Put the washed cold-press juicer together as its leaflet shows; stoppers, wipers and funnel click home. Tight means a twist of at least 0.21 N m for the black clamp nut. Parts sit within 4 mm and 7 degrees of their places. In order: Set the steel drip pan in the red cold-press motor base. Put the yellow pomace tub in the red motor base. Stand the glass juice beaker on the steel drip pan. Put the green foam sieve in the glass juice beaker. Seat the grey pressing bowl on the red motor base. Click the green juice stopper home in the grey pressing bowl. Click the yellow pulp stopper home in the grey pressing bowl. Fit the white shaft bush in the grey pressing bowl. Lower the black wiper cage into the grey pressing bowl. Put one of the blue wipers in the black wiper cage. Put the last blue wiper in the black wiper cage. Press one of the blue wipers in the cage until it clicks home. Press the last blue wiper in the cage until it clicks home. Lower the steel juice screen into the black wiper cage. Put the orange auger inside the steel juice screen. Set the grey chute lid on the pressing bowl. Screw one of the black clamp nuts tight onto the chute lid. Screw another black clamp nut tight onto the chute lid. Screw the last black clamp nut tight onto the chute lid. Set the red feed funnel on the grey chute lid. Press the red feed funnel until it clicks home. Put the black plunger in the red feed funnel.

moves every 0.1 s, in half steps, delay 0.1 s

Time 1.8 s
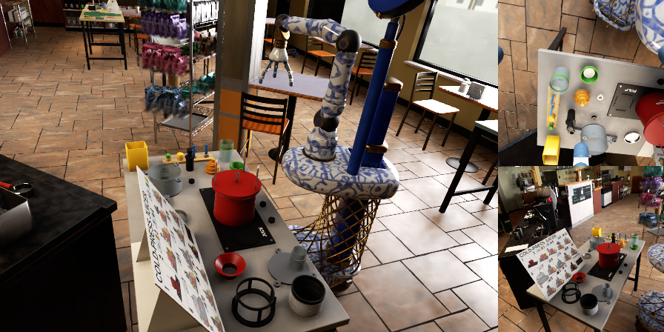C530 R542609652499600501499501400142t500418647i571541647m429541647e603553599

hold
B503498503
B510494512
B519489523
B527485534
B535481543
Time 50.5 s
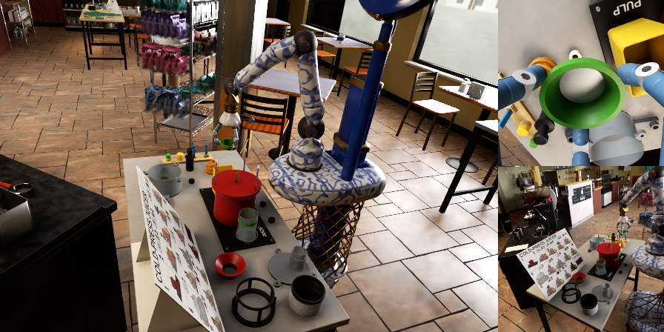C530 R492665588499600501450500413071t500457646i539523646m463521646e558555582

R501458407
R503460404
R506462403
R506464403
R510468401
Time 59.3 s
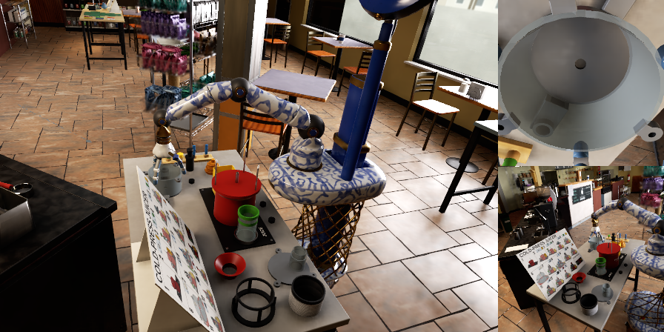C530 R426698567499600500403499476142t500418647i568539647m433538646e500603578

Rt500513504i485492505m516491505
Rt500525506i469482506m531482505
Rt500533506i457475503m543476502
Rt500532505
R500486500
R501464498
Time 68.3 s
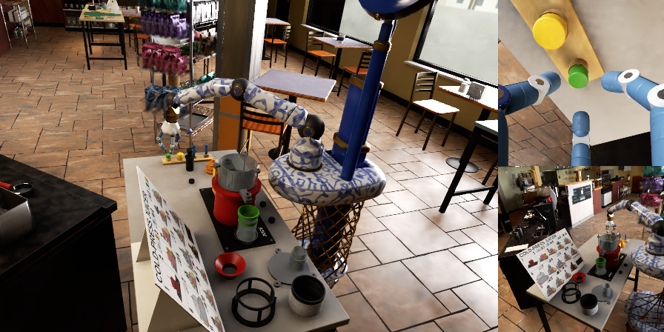C530 R418699626488599504441496420043t500470646i526515647m475515647e501614606

hold
hold
hold
hold
R498518499
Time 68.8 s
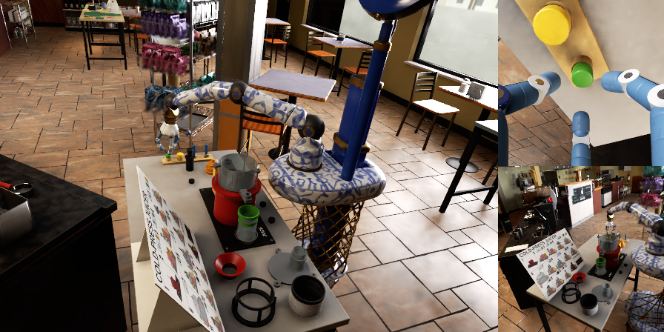C530 R417700627488599504441496420043t500470646i526515647m475515647e501615606

R498534499
R498540499
R500534500
R501520498
hold
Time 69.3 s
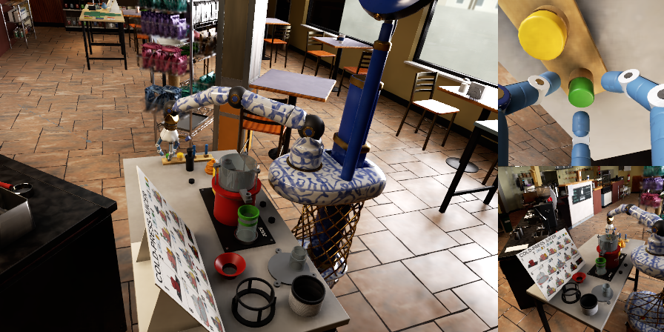C530 R417708626488599504441496420043t500470646i526515647m475515647e500620606

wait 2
Rt500502500i498499500m502499500
Rt500505500i496498500m504497500
hold
Rt500504500i496498500m504497500
Rt500504500i496498500m505498500
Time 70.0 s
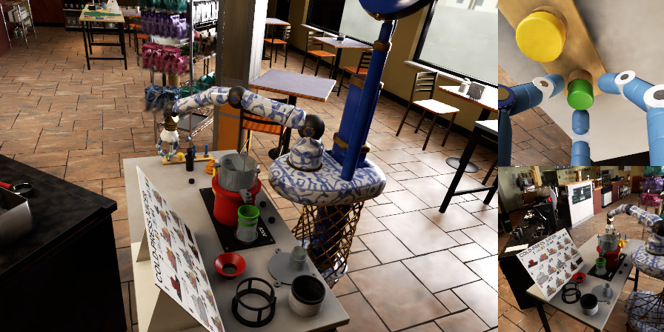C530 R417708626487599504441496420034t500475646i522513647m478512647e499620606

Rt500504500i496498500m505498500
Rt500504500i496497500m505498500
Rt500504500i496497500m505497500
Rt500504500i496497500m504497500
Rt500504500i495498500m505497500
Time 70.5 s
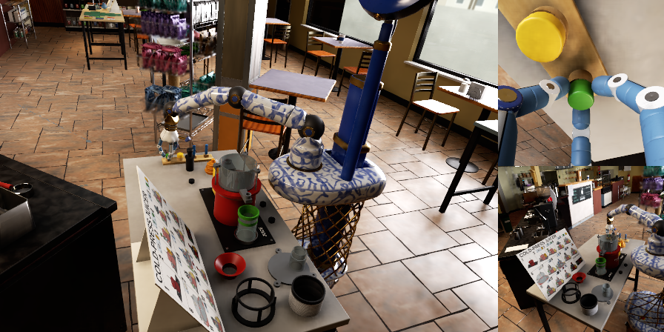C530 R417708626487599504441496420021t500481647i517510647m485509647e499620606

Rt500507497i490494495m510494495
Rt500524486i470483478m530483477
Rt500537471i457475454m543475453
Rt500540466i455474446m544474445
R500496500t500539468i455474448m543474448
R500476500t500538469
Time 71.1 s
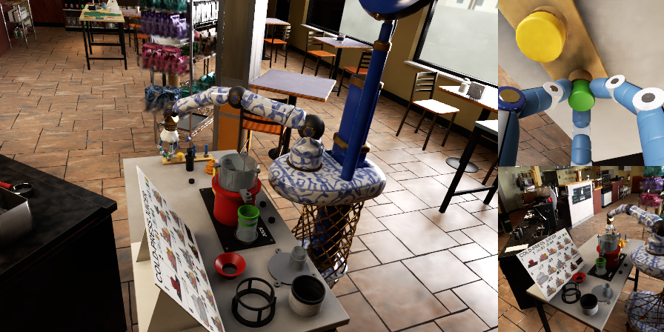C530 R417708626487599504441496420016t500484645i515509646m488508645e499620606

R502454497i456473448
R513440485
R526432467
R539430449
R547432438
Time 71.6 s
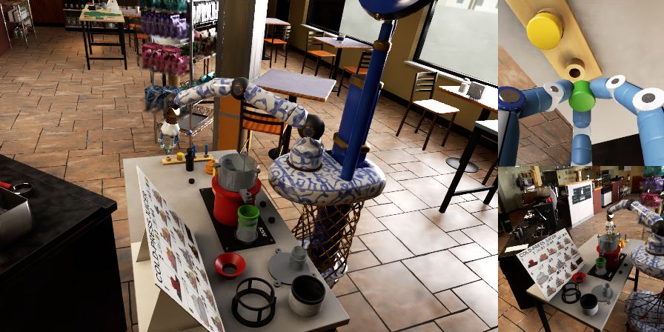C530 R421694621487599504441495420016t500484645i515509646m488508645e505601603

R554436433
R556440429
R556442427
R557446425500502497500
R560448425
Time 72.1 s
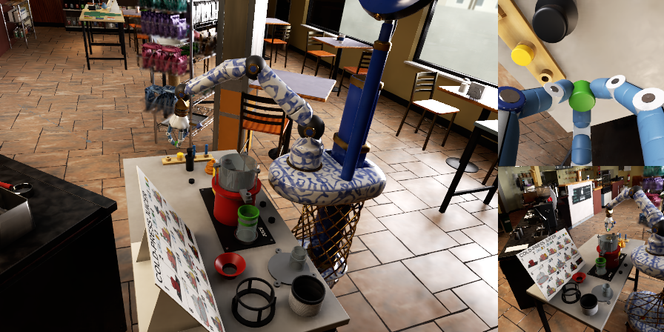C530 R435677602486599504441495420016t500484645i515509646m488508645e518578593

R560450425
R558452423
R558454423
R559454422498502499500
R560456420
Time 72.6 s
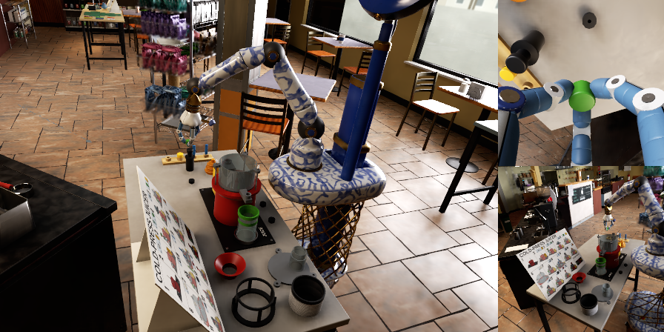C530 R450666584487599504440495420016t500484645i515509646m488508645e531567585

R560458420500502497500t500537470i456472447m543474449
R560460420
R560462420
R561464419
R561466419498502499500
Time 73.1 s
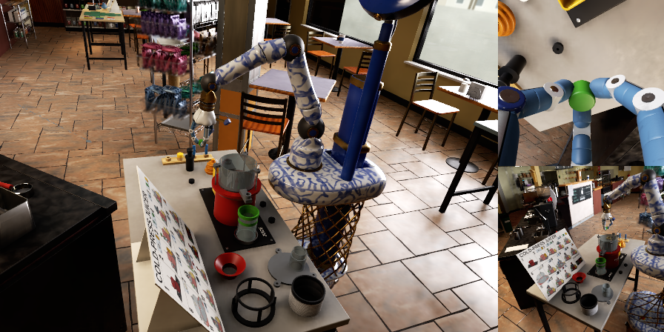C530 R468653560487599504439495421016t500484645i515509646m488508645e550557576

R561468419
R563472417500502497500
R561474419
R563478417
R565482416
